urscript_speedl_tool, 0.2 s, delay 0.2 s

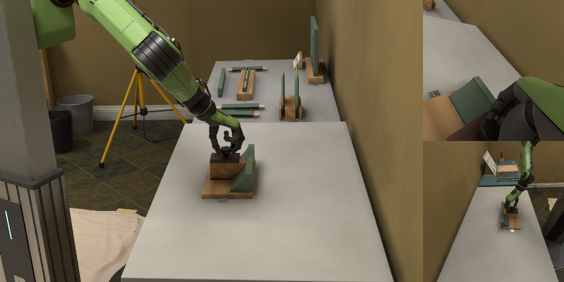R 8 669 1609, 1 100 1, 93 -1 37, 27, tips 15 26 124, 24 68 125, 6 67 125, -10 42 58. Base. Camera 771, -2 37 93, 100 5 0

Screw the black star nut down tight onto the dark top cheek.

speedl(in_tool([0.001, 0.001, 0.001, 0.10, 0.01, 1.93]), a=5)
rq_move(224)
set_thumb([0.000, 0.000, 0.000])
set_index([0.000, 0.000, 0.000])
set_middle([0.000, 0.000, 0.000])
set_ring([0.000, 0.000, 0.000])
set_base([0.000, 0.000, 0.00])
